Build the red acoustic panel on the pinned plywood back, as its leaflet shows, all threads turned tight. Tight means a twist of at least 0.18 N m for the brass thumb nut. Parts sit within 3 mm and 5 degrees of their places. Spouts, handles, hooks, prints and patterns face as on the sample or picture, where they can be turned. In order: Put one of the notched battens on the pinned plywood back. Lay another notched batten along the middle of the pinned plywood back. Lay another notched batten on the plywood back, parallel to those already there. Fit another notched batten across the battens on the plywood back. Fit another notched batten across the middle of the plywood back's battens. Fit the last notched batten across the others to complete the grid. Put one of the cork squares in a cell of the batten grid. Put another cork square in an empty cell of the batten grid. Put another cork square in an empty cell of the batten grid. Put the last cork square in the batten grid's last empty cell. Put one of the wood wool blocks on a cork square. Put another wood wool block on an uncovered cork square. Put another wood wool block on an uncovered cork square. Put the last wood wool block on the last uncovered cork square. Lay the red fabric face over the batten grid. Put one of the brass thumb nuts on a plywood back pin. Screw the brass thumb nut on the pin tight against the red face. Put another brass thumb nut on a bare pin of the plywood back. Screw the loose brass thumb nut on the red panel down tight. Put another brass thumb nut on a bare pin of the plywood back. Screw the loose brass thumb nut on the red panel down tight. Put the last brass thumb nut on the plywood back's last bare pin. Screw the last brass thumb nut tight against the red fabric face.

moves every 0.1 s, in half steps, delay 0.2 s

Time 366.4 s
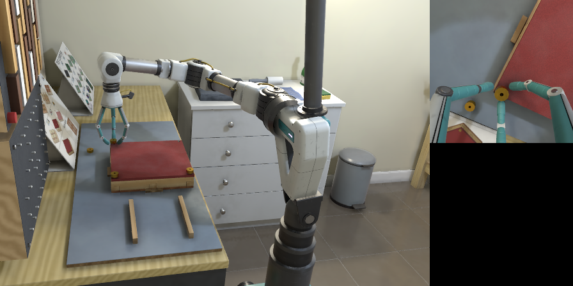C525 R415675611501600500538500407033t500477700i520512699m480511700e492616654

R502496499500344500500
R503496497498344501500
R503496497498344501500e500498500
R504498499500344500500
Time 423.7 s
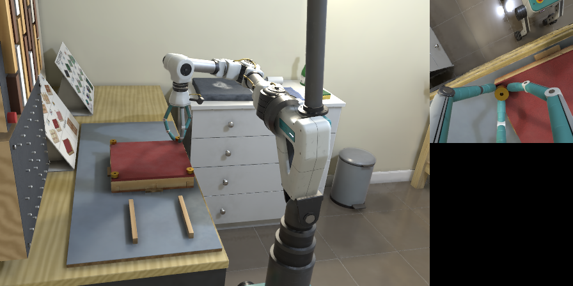C525 R476675626500600500434500424026t500481699i517510699m484510700e544619681

R502498499500454500500t500497500i503501500m497501500
R502498499500410500500i502501500m497501500e501508502
R503496497500374500500i501501500
R503496497500356500500i501501500
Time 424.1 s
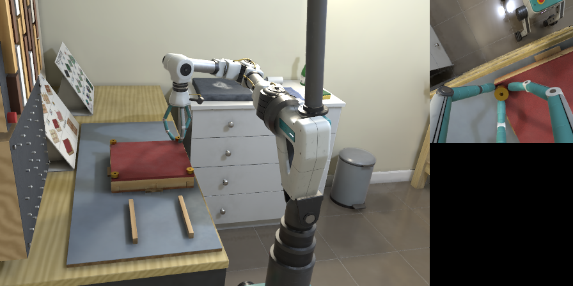C525 R476675626500600500443500418031t500478699i519511699m481511700e544619681

R503496497500348500500
R502496499500344500500
R502498499500344500500
R502498499500344500500e503506503
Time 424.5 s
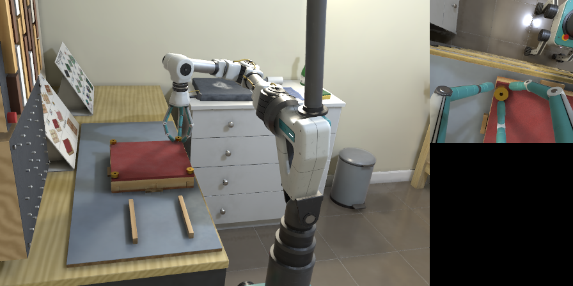C525 R477675626500600500514500401033t500478699i520512699m480511700e544619681

R503498497500344500500
R503496497498344501500
R503496497500344500500t500499501
R502498499500344500500
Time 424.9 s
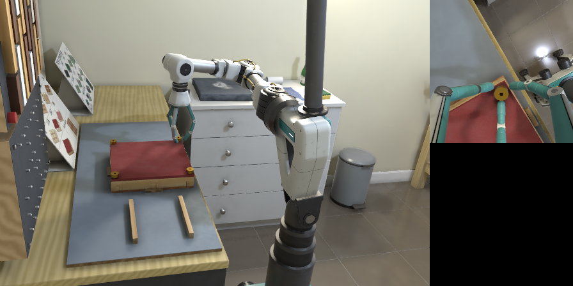C525 R476675626500600500582500443033t500478699i520512699m480511700e544620681

R502498499500344500500
R502498499498344501500
R502496499498344501500e504506502
R503496497498344501500
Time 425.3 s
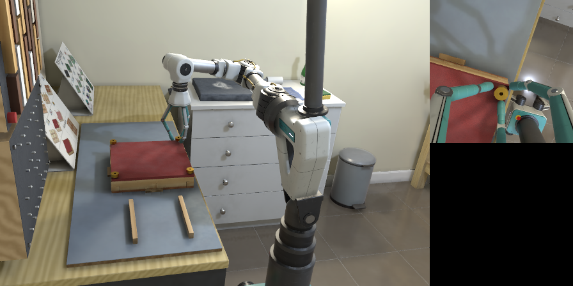C525 R476675626500600500598500522034t500476700i520512699m480511700e544619681

R503496497500344500500
R503498497500344500500
R502498499500344500500
R502498499500344500500
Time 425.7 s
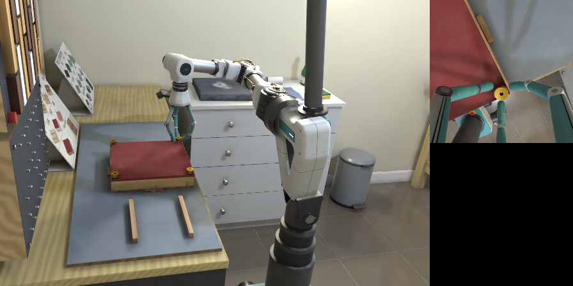C525 R476675626500600500550500587034t500476700i520512699m480511700e544620681

R502498499500344500500e503504503
R503496497500344500500
R503496497500344500500
R502496499500344500500
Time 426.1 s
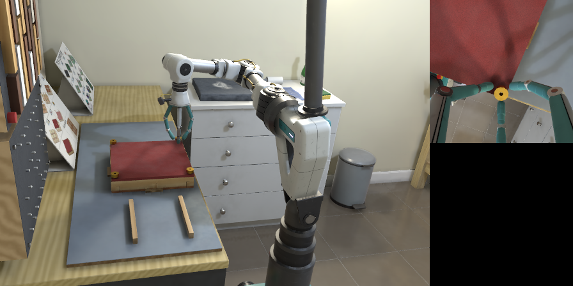C525 R476675626501600500470500595034t500476700i520512699m480511700e543620681

R502498499500344500500
R502498499500344500500e504504502
R503498497500344500500
R503498497500352500500
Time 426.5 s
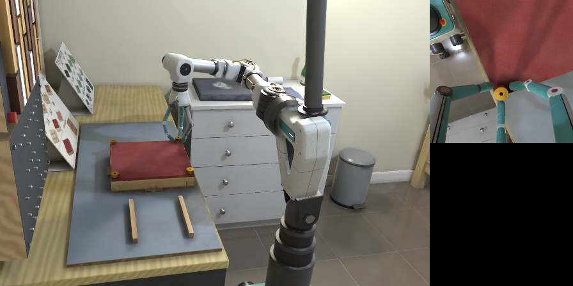C525 R476675626500600500410500543034t500476700i520512699m480511700e543619681

R503496497500390500500
hold
hold
R502498499500490500500
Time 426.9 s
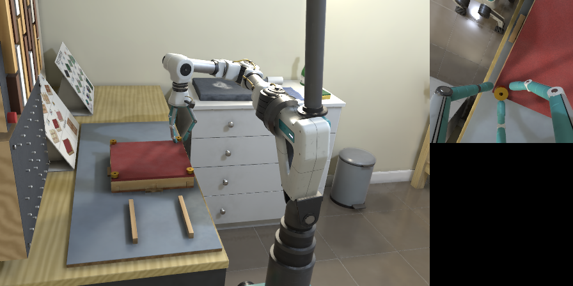C525 R476675626500600500404500473034t500476700i520512699m480511700e543620681

hold
hold
hold
Rt500504500i498499500m503499500
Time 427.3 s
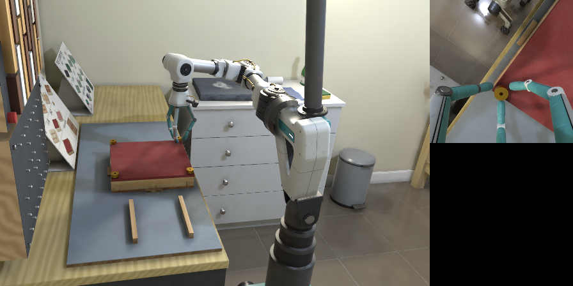C525 R476675626500600500406500466034t500476700i520512699m480511700e543620681

Rt500506500i496498500m505498500
Rt500506500i496498500m505498500
Rt500506500i496498500m505497500
Rt500502500i496498500m504497500
Rt500501499i496497500m500499499
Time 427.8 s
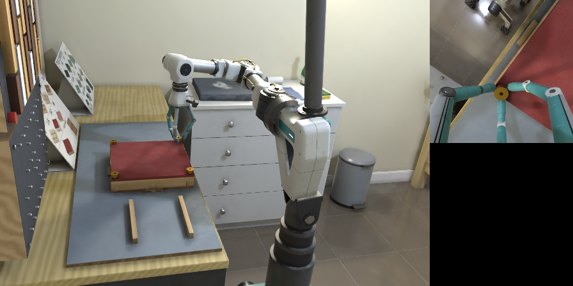C525 R476675626500600500406500466023t500483700i516510699m485509700e543620681

Rt500506498i496497499m505497498
Rt500512496i490494496m512493495
R503496497500508500500t500513496i489493495m514492495
R502496499500546500500
R502496499500590500500
R503496497500626500500m511491496e504504502
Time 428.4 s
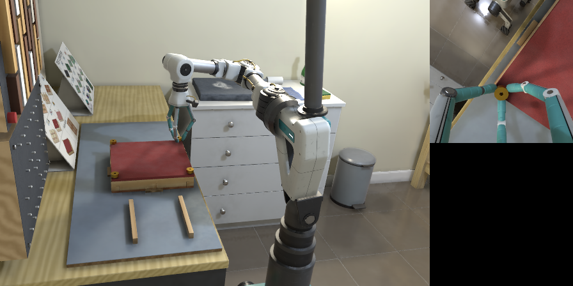C525 R476675626500600500405500467020t500484699i514509699m486509699e543620681

R503496497500644500500i488494496
R503496497500652500500
R503496497500654500500
R503498497500656500500
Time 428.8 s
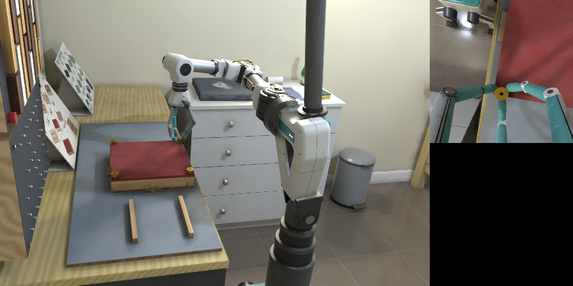C525 R476675626501600500404501529020t500484699i515508699m487509699e543620681

R502498499501656502500t500511497m511490496e505502503
R502496499501656502500
R502496499501656502500
R502498499500656500500
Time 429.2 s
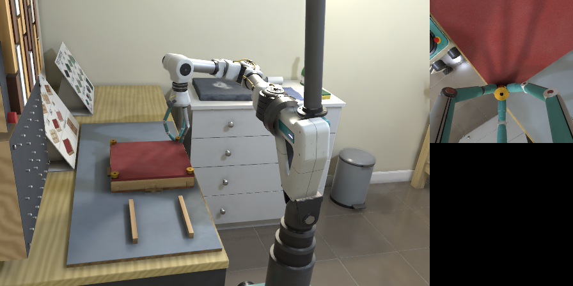C525 R476675626500600500456500590020t500484700i514509699m487509699e544620681

R502498499500656500500
R502498499500656500500e504504502
R502498499500656500500
R502498499500656500500m511489495
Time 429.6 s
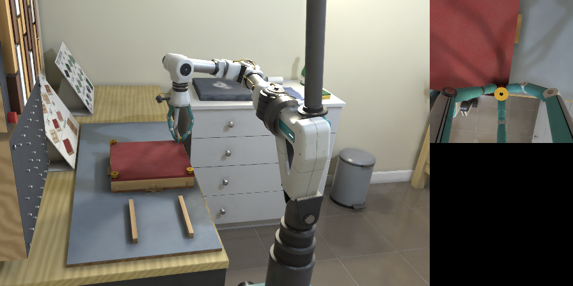C525 R476675626500600500536500593020t500484700i514509699m486509700e544619681

R502496499500656500500
R503498497501656502500
R503498497501656502500e501504502
R503498497500656500500
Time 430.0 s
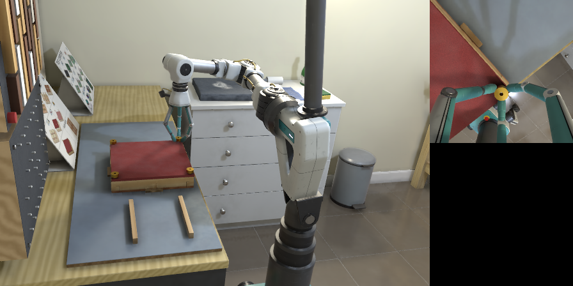C525 R476675626500600499593500537020t500484700i514509699m486509700e544619681

R502496499500656500500i488492495
R502498499500656500500
R502498499502656499500
R502498499500656500500
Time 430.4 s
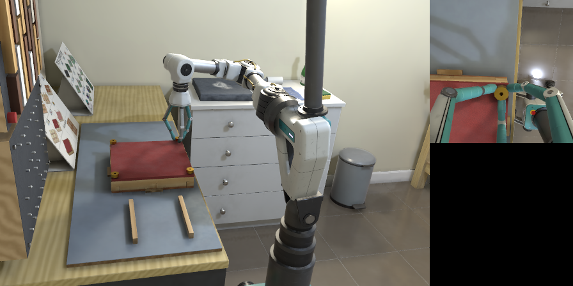C525 R476675626500600500590500456020t500484700i514509699m486509700e544619681

R502498499500656500500e501502502
R502498499500656500500
R502498499500656500500i489493496
R502498499500656500500
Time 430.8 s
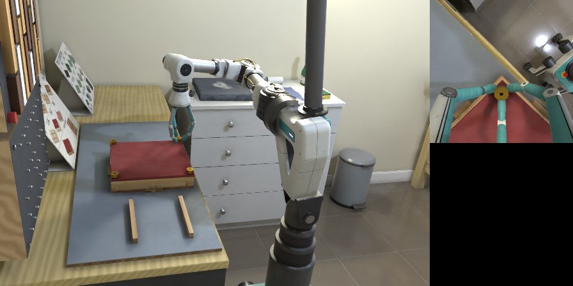C525 R476675626500600500529500404020t500484700i514509699m486509700e544619681

R503498497500648500500t500508498i491495497m508492497
R503498497500610500500t500503499i497498499m503497499
R503498497500566500500t500499500i501500500m499500500
Rt500499500i501501500m499501500
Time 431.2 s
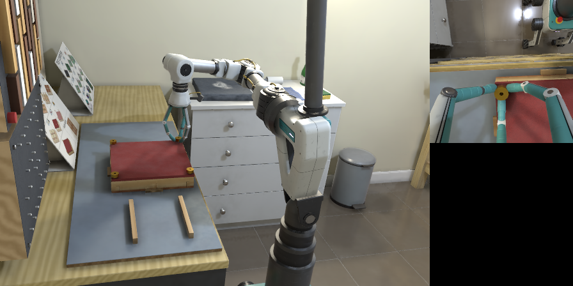C525 R476675626500600500451500413020t500484700i514509699m486509700e544619681

Rt500499500i501501500m498501500
Rt500498500i502502500m498501500
R502496499t500497500i503502500m497501500
Rt500497500i501501500
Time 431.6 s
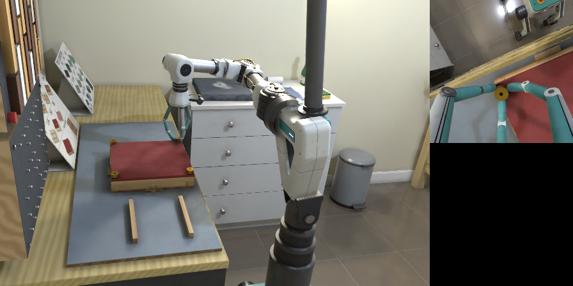C525 R476676626500600500435500424025t500482700i516509699m484510700e544619681

Ri501500500
hold
R503496497500492500500t500498499i502501500m498500499
R503498497500454500500e501508502
R503498497500410500500t500499500
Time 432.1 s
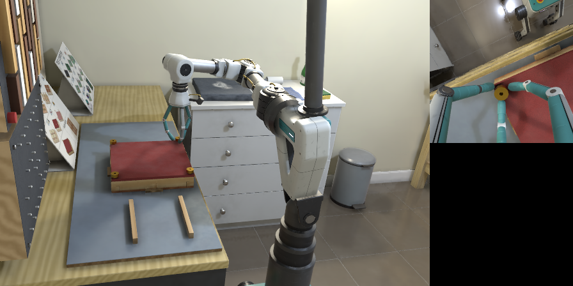C525 R476675626500600500435500424030t500478700i518511699m482511700e544619681

R502498499500374500500
R503496500500354500500
R503496500500348500500m500500501
R504496499500346500500
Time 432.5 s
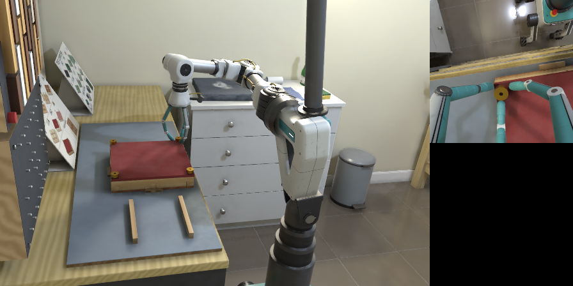C525 R476676626500600500475500403034t500477700i520512699m480511699e544619681

R503496497500344500500e501504502
R503498497500344500500
R502498499500344500500
R502498499500344500500
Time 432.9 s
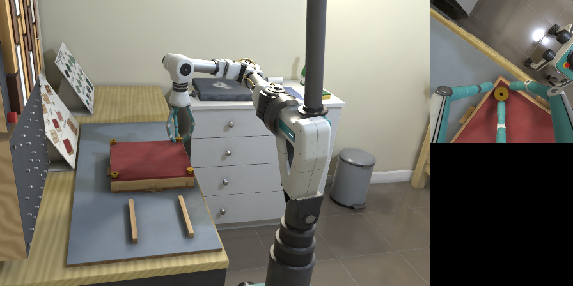C525 R477675626500600500553500415034t500477700i520512699m480511700e544619681

R502496499498344501500
R503496497498344501500e504506502
R503498497498344501500
R503498497500344500500
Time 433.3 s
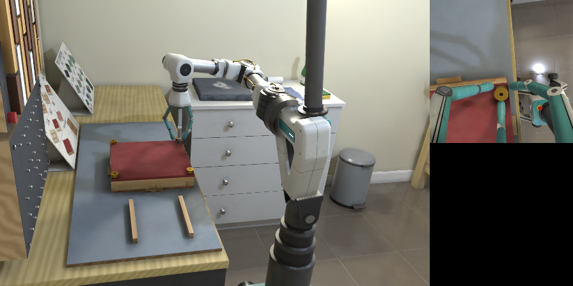C525 R476675626500600500598500482034t500477700i520512699m480511700e544619681

R502498499501344502500
R502496499501344502500
R502496499500344500500
R502496499500344500500e501504502
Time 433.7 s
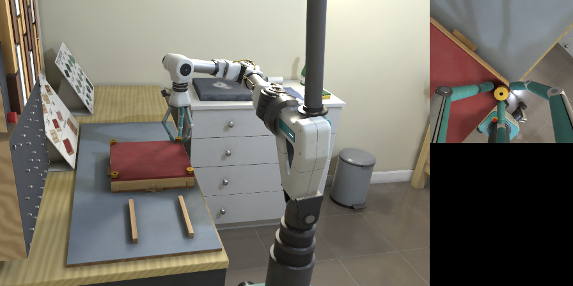C525 R476675626500600500580500560034t500477700i520512699m480511700e544619681

R503498497500344500500
R503498497500344500500
R503498497500344500500
R502498499500344500500
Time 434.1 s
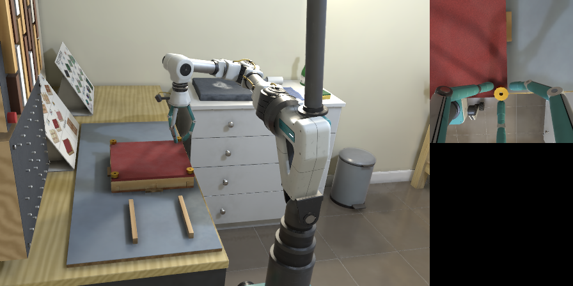C525 R476675626500600500510500599034t500477700i520512699m480511700e544620681

R502498499500344500500
R502496499500344500500e501504502
R503496497500344500500
R503496497500344500500
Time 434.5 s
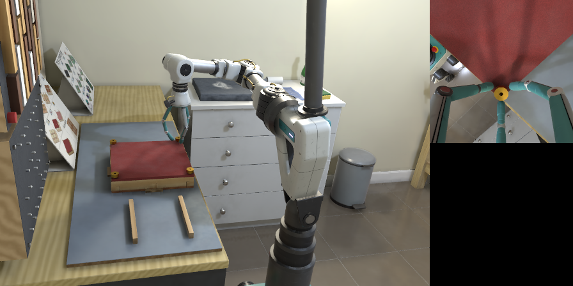C525 R476675626500600500434500575034t500477700i520512699m480511700e544619681

R503498497500344500500
R502498499500352500500
R502498499500390500500
hold
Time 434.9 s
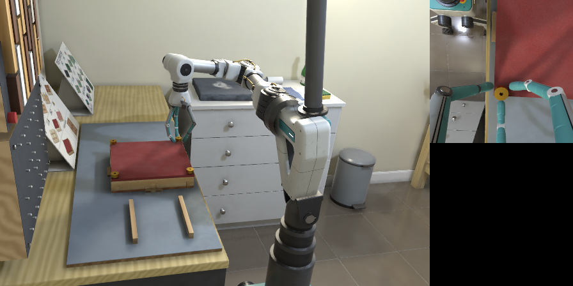C525 R476675626500600500400500502034t500477700i520512699m480511700e544619681

hold
R503496497500490500500
hold
hold
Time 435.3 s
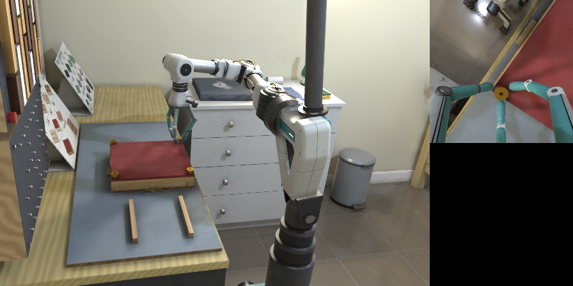C525 R476675626500600500406500466034t500477700i520512699m480511700e544619681

hold
Rt500503500i498499500m503498500
Rt500505500i496498500m505497500
Rt500505500i496498500m505497500
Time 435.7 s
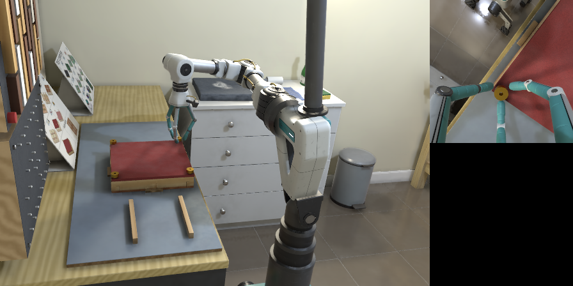C525 R476675626500600500406500465032t500478700i520512699m480511700e544619681

Rt500505500i496498500m505497500
Rt500505500i496497500m505497500
Rt500501500i496497500m501500499
R502498499t500505498i495497498m507497497
Rt500510496i489494495m513492494
